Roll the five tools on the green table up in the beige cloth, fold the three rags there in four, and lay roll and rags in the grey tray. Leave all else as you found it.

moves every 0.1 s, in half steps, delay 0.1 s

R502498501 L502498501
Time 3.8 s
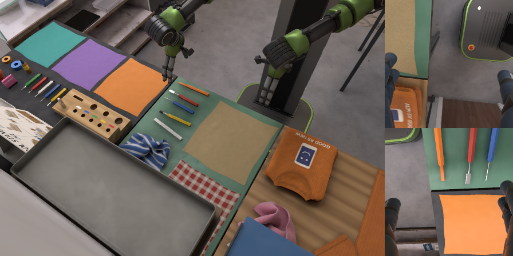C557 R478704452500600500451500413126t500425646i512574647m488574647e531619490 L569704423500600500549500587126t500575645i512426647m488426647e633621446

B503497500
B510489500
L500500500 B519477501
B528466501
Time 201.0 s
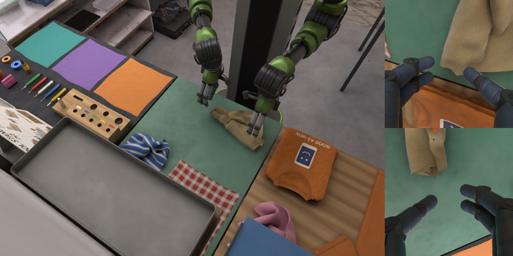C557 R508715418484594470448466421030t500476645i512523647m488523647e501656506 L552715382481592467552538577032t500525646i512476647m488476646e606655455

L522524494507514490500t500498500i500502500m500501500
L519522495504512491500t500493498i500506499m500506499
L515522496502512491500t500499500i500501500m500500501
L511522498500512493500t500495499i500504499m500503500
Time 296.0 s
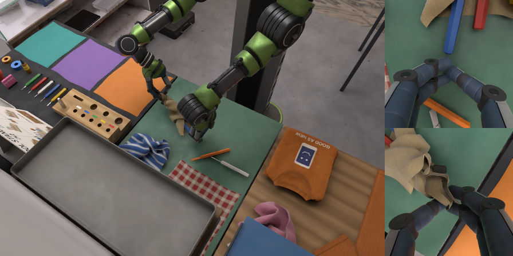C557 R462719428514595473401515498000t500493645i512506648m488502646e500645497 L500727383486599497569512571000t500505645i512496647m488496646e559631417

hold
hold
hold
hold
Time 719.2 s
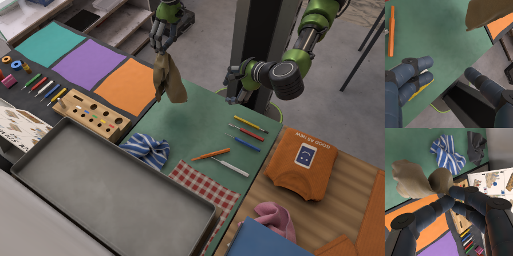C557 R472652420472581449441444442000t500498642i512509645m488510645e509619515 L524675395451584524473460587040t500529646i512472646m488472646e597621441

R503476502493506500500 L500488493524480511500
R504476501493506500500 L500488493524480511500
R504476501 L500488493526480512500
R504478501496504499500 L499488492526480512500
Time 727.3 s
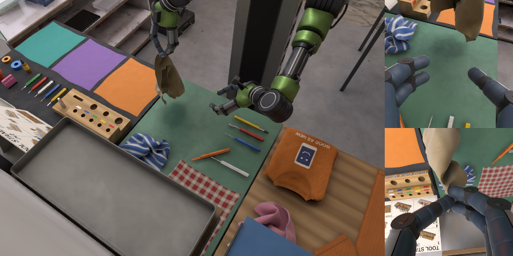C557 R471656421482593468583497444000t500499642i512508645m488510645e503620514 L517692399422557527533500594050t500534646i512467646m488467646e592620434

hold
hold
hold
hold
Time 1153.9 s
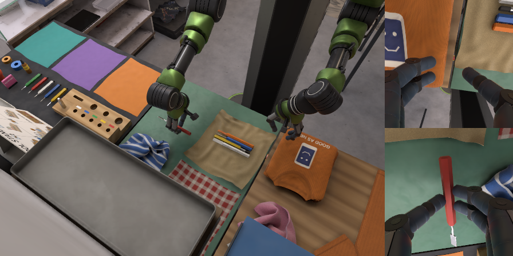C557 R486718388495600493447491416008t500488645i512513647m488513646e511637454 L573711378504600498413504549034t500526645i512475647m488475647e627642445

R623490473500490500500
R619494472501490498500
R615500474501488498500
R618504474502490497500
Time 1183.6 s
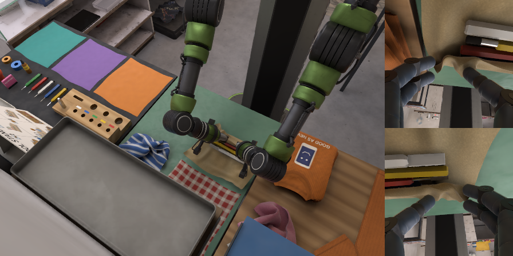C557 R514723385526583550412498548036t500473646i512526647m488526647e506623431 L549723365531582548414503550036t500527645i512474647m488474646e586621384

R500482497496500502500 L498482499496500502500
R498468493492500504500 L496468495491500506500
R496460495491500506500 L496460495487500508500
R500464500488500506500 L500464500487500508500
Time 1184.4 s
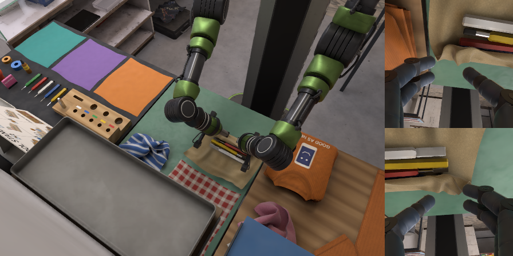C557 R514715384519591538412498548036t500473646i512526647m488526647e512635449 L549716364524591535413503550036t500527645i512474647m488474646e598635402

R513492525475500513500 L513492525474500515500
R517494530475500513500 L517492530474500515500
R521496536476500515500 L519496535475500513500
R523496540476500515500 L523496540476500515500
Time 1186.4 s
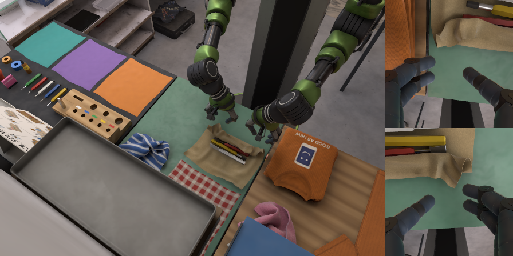C557 R520714396503600509413498549036t500473646i512526647m488526647e523643482 L555715376507600506413503549036t500527645i512474647m488474646e619643431

R497504533490500517500t500493500i500507500m500507500 L516490482496500502500
R496508545486500522500 L522488471495500504500
R496510542485500524500 L521488469495500504500
R495512539485500524500 L516488462492500504500
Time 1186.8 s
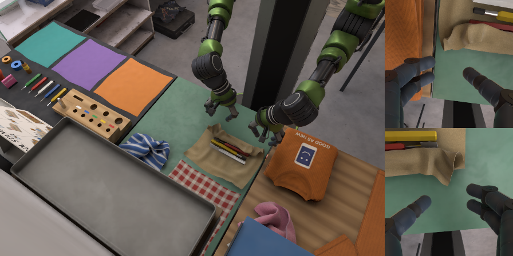C557 R519716401492600502413492549048t500467646i512532647m488532647e525643492 L558713372506600503413503549036t500527645i512474647m488474646e620643431

R495516534485502524500 L511488458
R494518528485502524500 L508488456493500502500
R494518521485502524500 L504488455493500502500
R495520516487500520500 L501490453
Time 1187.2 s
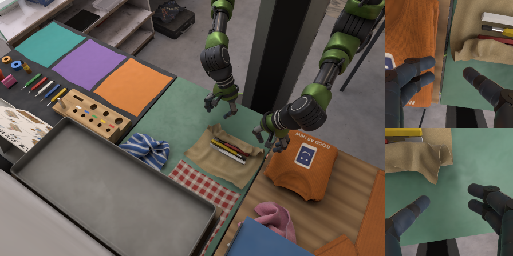C557 R518719406478597493415484551050t500466646i512533647m488533647e526642502 L560711364504600500413504549036t500527645i512474647m488474646e618643429

R496522512488502519500 L497490450
R494528511490502517500 L492488441
R496530509491502516500 L488488436
R497532508491502516500 L482488428
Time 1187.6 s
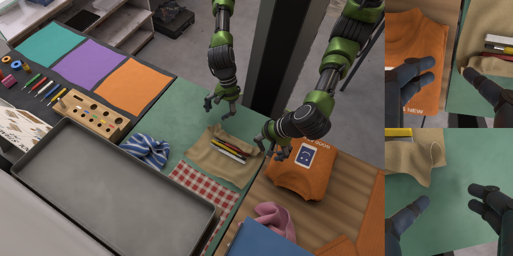C557 R517723407468594488418479553050t500466646i512533647m488533647e525641506 L559709355503600498413504549036t500527645i512474647m488474646e614642421

R498532506492502514500 L479490431
R499522504493502510500 L485492451
R500512503
hold
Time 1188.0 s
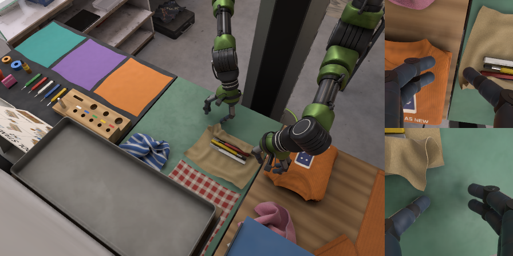C557 R516727408462591484420476555049t500466646i512533647m488533647e524641507 L556708345504600499413504549036t500527645i512474647m488474646e610640413

hold
hold
Rt500499500
hold
L498500499
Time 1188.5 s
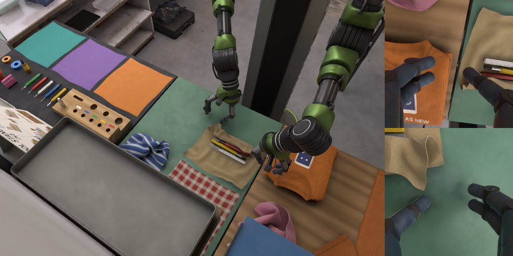C557 R516727408462591484420476555049t500467645i512533647m488533647e524641507 L556708345504600498413504549036t500527645i512474647m488474646e610640413

L497500498
hold
Rt500498500
hold
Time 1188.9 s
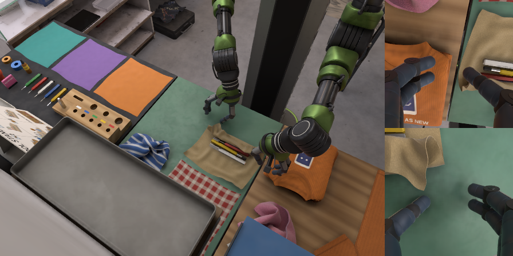C557 R516727408462591484420476555050t500466645i512533647m488533647e524641507 L555708345504600498413504549036t500527645i512474647m488474646e609640412

hold
R496500492
R490500483
R488500476
R488500476t500499501
R490500480
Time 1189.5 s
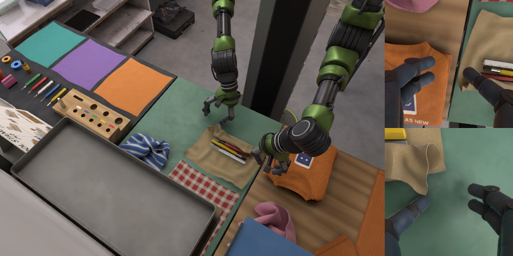C557 R515727405462591484420476555050t500466645i512533647m488533647e524641504 L555708345504600498413504549036t500527645i512474647m488474646e609640412

R493500482
R495498486
R498494489
R500488490
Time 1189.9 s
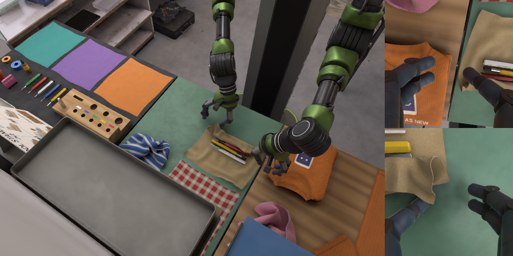C557 R514727402462591484420476555050t500466646i512533647m488533647e524642501 L555708345504600498413504549036t500527645i512474647m488474646e609640412

R502484491
R502482491t500501499
R502484491
R501486488
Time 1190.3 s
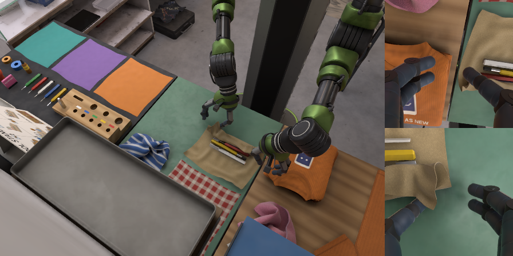C557 R514725400462591484420476555051t500465646i512533647m488533647e524642500 L555708345504600498413504549036t500527645i512474647m488474646e609640412

R501490486
R499492484
R499494482
R497494480
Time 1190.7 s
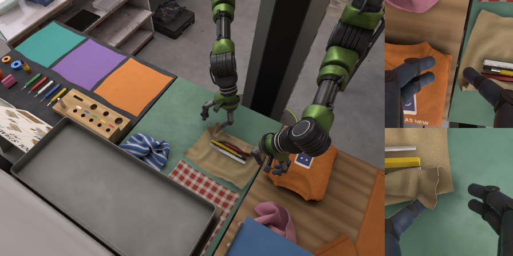C557 R514723397462591484420476555050t500466645i512533647m488533647e524642498 L555708345504600498413504549036t500527645i512474647m488474646e609640412

R497494480
R498496486
hold
hold
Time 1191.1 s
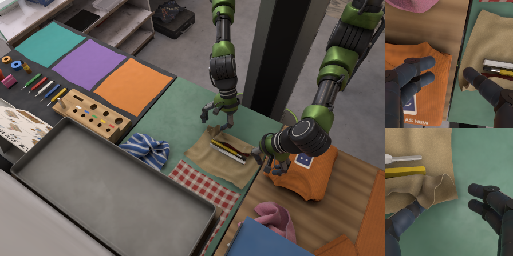C557 R513722394462591484420476555050t500466645i512533647m488533647e524643495 L555708345504600498413504549036t500527645i512474647m488474646e609640412

hold
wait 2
R499502502
R500502500
hold
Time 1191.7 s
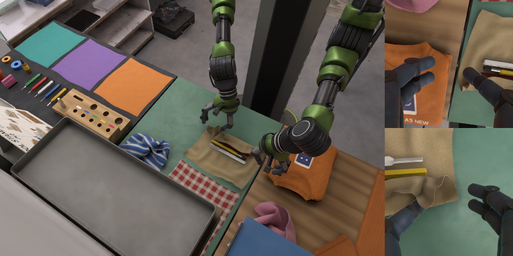C557 R513723394462591484420476555050t500466645i512533647m488533647e524643495 L555708345504600498413504549036t500527645i512474647m488474646e609640412

hold
hold
R496498495
R492498487
R487498480
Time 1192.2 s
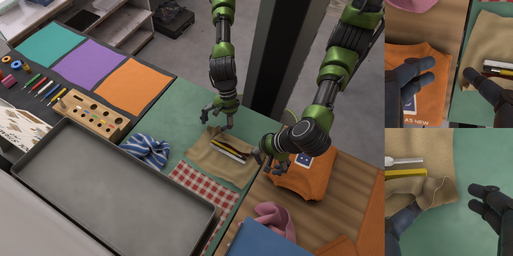C557 R513723393462591484420476555050t500466645i512533647m488533647e524643494 L555708345504600498413504549036t500527645i512474647m488474646e609640412

R487498478
R485498476
R487498475
R488498473
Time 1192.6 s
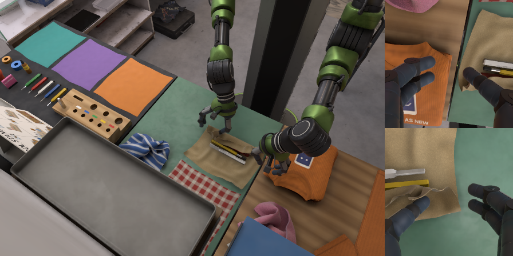C557 R511723390462591484420476555050t500466645i512533647m488533647e524643491 L555708345504600498413504549036t500527645i512474647m488474646e609640412

R487498470
R492500471
R497500475
R506500482
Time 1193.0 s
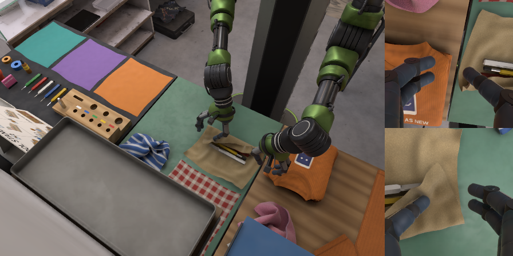C557 R508723384462591484420476555050t500466645i512533647m488533647e524643486 L555708345504600498413504549036t500527645i512474647m488474646e609640412

R516498489
R525498494
R531498496
R534498495
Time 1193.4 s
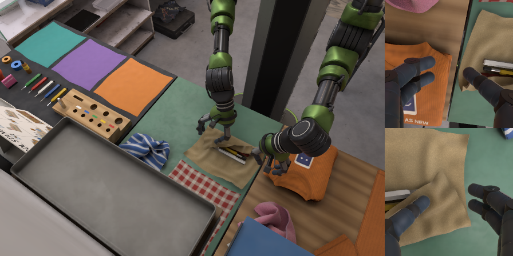C557 R511723381462591484420476555050t500466645i512533647m488533647e524643483 L555708345504600498413504549036t500527645i512474647m488474646e609640412

R534500495
R530500493
R528500493
R526498492
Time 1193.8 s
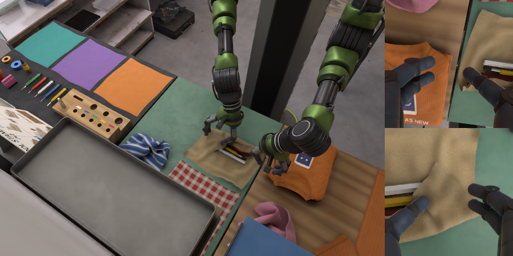C557 R516723380461591484420476555050t500466645i512533647m488533647e524643481 L555708345504600498413504549036t500527645i512474647m488474646e609640412

R526498492
R526498492
R526498492
R524498491
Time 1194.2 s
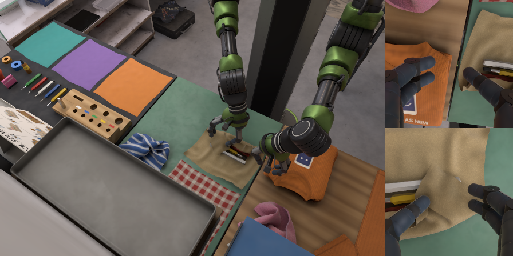C557 R521723379461591484420476555050t500466645i512533647m488533647e524643480 L555708345504600498413504549036t500527645i512474647m488474646e609640412

R524498491
hold
hold
R502500501
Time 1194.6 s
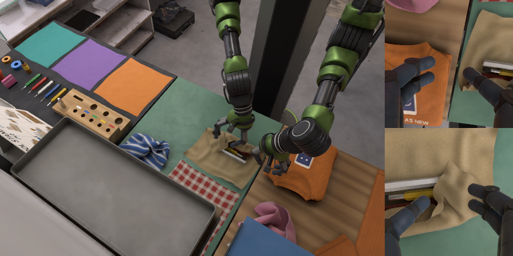C557 R524723377462591484420476555050t500466645i512533647m488533647e525643478 L555708345504600498413504549036t500527645i512474647m488474646e609640412

hold
hold
R502492501499498492500t500495500i500505500m500504500 L500496493
R503484502500496483500m500505500 L502494484
R506478502499494474500 L503492477
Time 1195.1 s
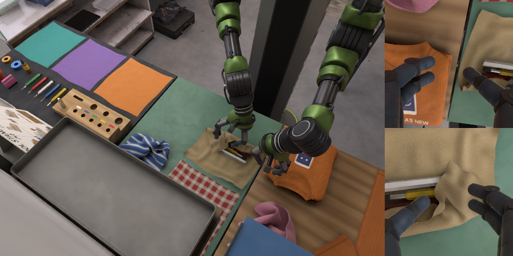C557 R525722377464592484419478555053t500464645i512535647m488534647e524643479 L555708344504600498413504549036t500527645i512474647m488474646e609640411

R506478502500492470500 L503494477
R508482503500492470500 L503494477
R506484505500492470500 L501492476
R506488505499494472500 L504492475
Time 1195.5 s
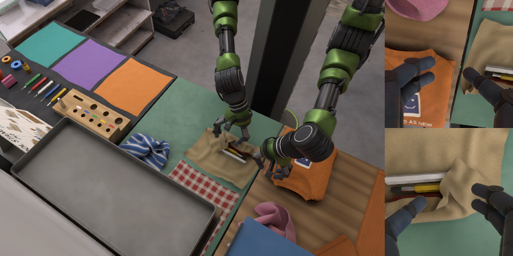C557 R526719377479596483415490551059t500461645i512537647m488537647e524643480 L556707340503600498413504549036t500527645i512474647m488474646e608639409

R506490505500494470500 L504492475
R508494506502496471500 L504494475
R508498506502496471500 L504494475
R507500508501498473500 L504494475
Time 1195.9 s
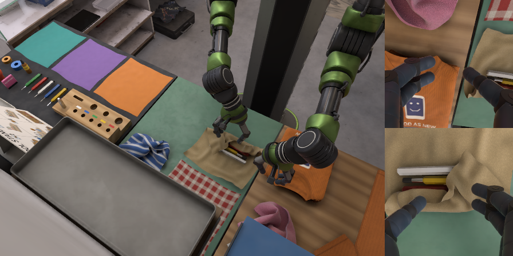C557 R528718378498598483413507548059t500461645i512537647m488538647e523643479 L556706335503600498413504549036t500527645i512474647m488474646e607637404

R508500509499498472500 L505492474
R508500509499498472500 L507494475
R510500510502498471500 L507492475
R508502509502498471500 L507494475
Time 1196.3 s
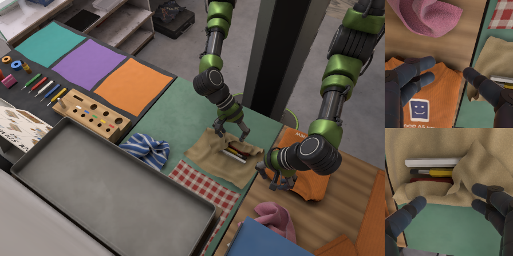C557 R530718379515597483414522547059t500461645i512537647m488538647e522643478 L557705330503600498413504549036t500527645i512474647m488474646e606636400

R508502509501498473500 L505494476
R507502508499498482500 L503494482
L503496492
hold
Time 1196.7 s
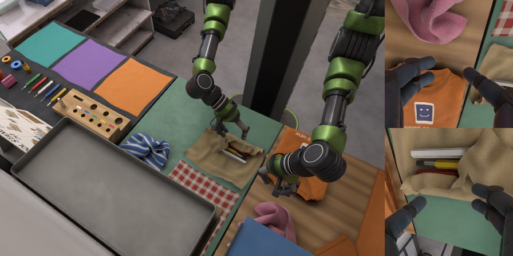C557 R531718380529594483418534546059t500461645i512537647m488538647e521643477 L558705326504600498413504549036t500527645i512474647m488474646e605635397

hold
hold
R503508500
R506518499
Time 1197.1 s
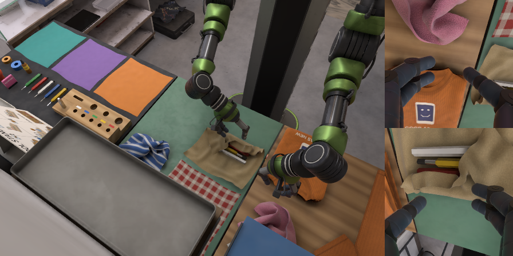C557 R531718380530594483418534546059t500461645i512537647m488538647e521642476 L558705326504600498413504549036t500527645i512474647m488474646e605635397

R507520498
R508516496
R509508494
R512504494
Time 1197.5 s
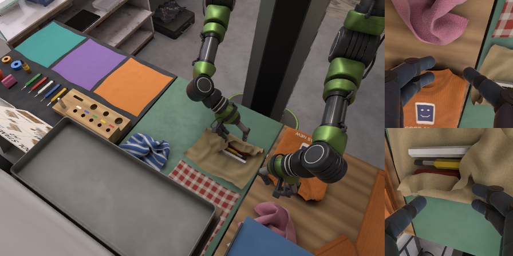C557 R533722380530594483418534546059t500461645i512537647m488538647e521642475 L558705326504600498413504549036t500527645i512474647m488474646e605635397

R515500494
R518498493
R518498493
R519500492
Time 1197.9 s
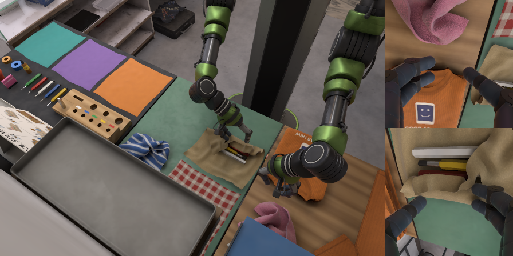C557 R535722378530594483418534546059t500461645i512537647m488538647e521642474 L558705326504600498413504549036t500527645i512474647m488474646e605635397

R520500490
R520500490
R520498490
R518498489
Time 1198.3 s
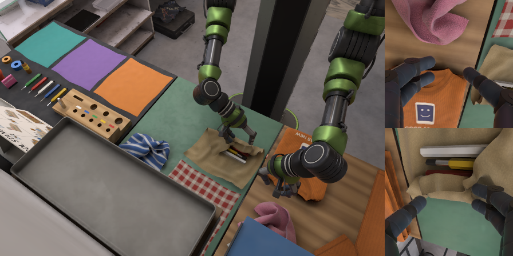C557 R538722376530594483418534546059t500461645i512537647m488538647e521642472 L558705326504600498413504549036t500527645i512474647m488474646e605635397

R518498489
R520498490
R519498492
R519498492
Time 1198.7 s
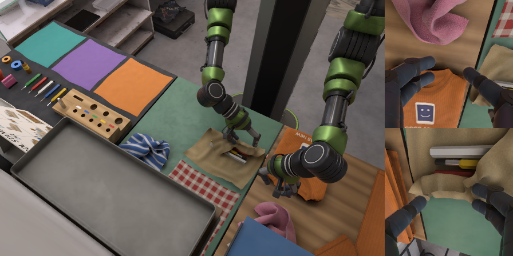C557 R541722374529594483418534546059t500461645i512537647m488538647e522642471 L558705326504600498413504549036t500527645i512474647m488474646e605635397

R517500490
R517500490
R512498494
hold
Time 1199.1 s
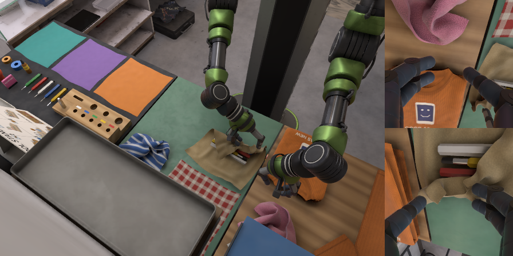C557 R545722372529594483418534546059t500461645i512537647m488538647e522641469 L558705326504600498413504549036t500527645i512474647m488474646e605635397

hold
hold
hold
hold
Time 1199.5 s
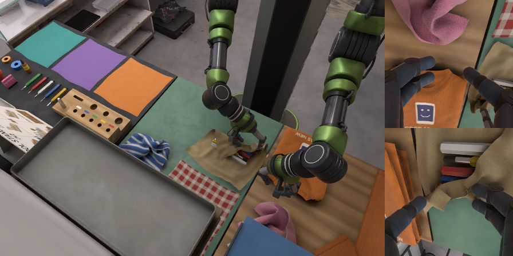C557 R545722372530594483418534546059t500461645i512537647m488538647e522641469 L558705326504600498413504549036t500527645i512474647m488474646e605635397

hold
hold
hold
hold
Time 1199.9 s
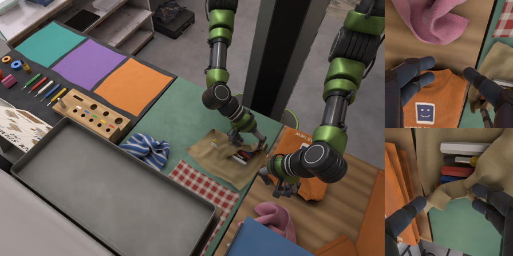C557 R545722372530594483418534546059t500461645i512537647m488538647e522641469 L558705326504600498413504549036t500527645i512474647m488474646e605635397

hold
hold
hold
hold
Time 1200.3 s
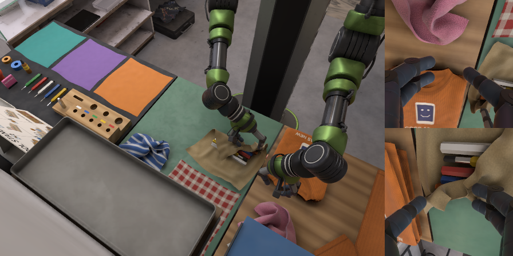C557 R545722372530594483418534546059t500461645i512537647m488538647e522641469 L558705326504600498413504549036t500527645i512474647m488474646e605635397

hold
hold
hold
hold
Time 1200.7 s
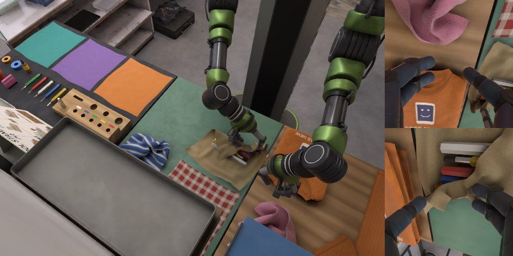C557 R545722372530594483418534546059t500461645i512537647m488538647e522641469 L558705326504600498413504549036t500527645i512474647m488474646e605635397

hold
hold
hold
R498490506
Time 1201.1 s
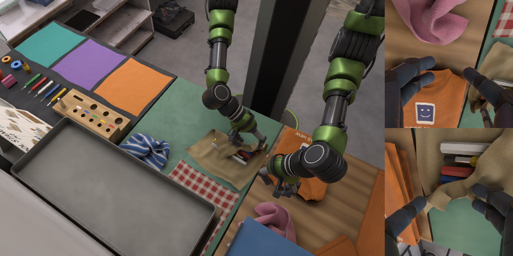C557 R545722372530594483418534546059t500461645i512537647m488538647e522641469 L558705326504600498413504549036t500527645i512474647m488474646e605635397

R494482511
R488476516
R481474518
R473474519504492505500
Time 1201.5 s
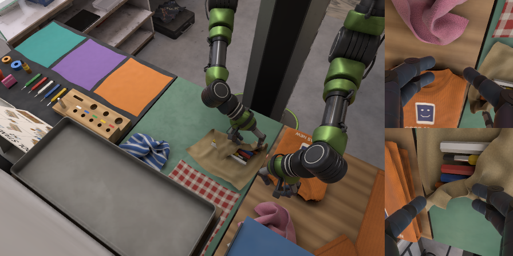C557 R544719373530594483418534546059t500461645i512537647m488538647e522642472 L558705326504600498413504549036t500527645i512474647m488474646e605635397

R465474519504486511500
R454476521504480515500
R443476525504478518500
R430476530504476518500
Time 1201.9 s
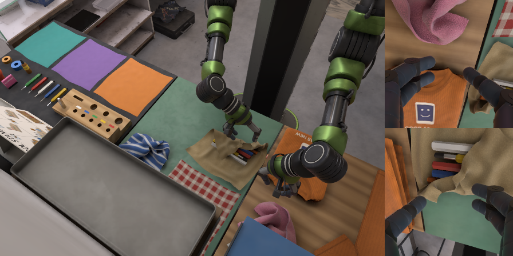C557 R539715376526596486413529541059t500461645i512537647m488538647e522642473 L558705326504600498413504549036t500527645i512474647m488474646e605635397

R419476534504476518500
R407478537504478518500
R397480540505478519500
R385480543507478518500
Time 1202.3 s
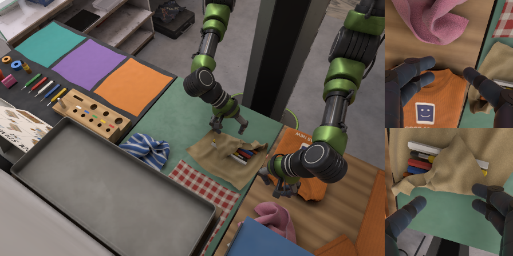C557 R523711383516598492405518527059t500461645i512537647m488538647e520642474 L558705326503600498413504549036t500527645i512474647m488474646e605635397

R383480542505478516500
R414486530504484511500
R455492516502492507500
hold
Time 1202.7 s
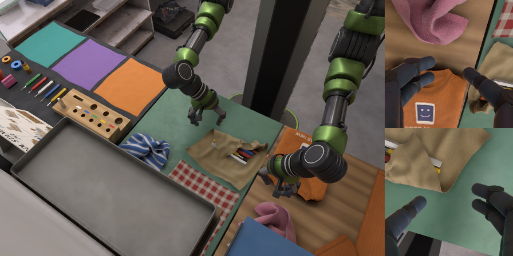C557 R506709389509599495402510517059t500461645i512537647m488538647e518642473 L558705326504600498413504549036t500527645i512474647m488474646e605635397

hold
hold
R502498494502502501500t500504500i500496500m500496500 L501500521497512500500i500501500
R500500487502506501500t500512500i500488500m500488500 L503502540493526502500t500496499i500504499m500503499
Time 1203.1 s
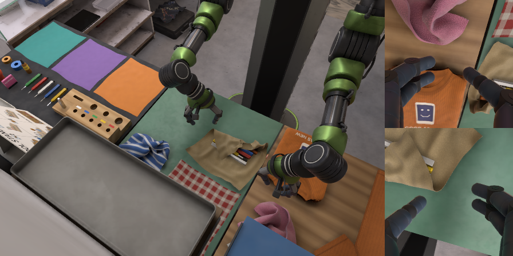C557 R504708389508600496402508516059t500461645i512537647m488538647e518642472 L558705326503600498413504549036t500527645i512474647m488474646e605635397

R499500484502508501500i500488500m500488500 L503504555492536504500t500499500i500501500m500501500
R499500484500510503500t500502500i500498500m500498500 L504504558492538504500t500496499i500503499m500503499
R500500483500510503500t500507499i500494499m500494499 L504504558493538502500t500501500i500499500m500500501
R502500481500510503500t500501500i500498500m500498500 L504504558493538502500
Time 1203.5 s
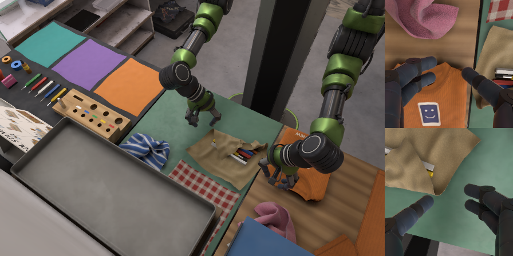C557 R504708386506600497402507521041t500470645i512529647m488529647e517641470 L558705334501600493425505565031t500525645i512477646m488476646e608638406

R502502481502510501500t500508499i500493499m500493499 L505506556493538502500t500502501
R500502483500510500500t500501500i500499500m500498500 L505506556493538502500
R500502483500510500500t500504499i500497499m500497499 L503508555493540502500
R502502481502510501500t500498501i500501501m500501501 L503508555492538504500
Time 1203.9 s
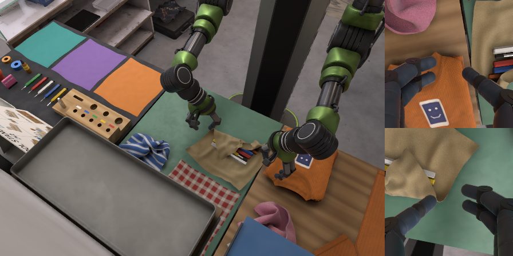C557 R504709383506600497404506527031t500476645i512524646m488524646e516641468 L559707344497599489441508581034t500527646i512476646m488475647e611640413

R502500481502510501500 L505508554492538504500
R502502481502510501500m500501501 L505510554492538501500
R503502482499510502500 L503510552488538499500
R505504481499508502500 L503510552486538495500
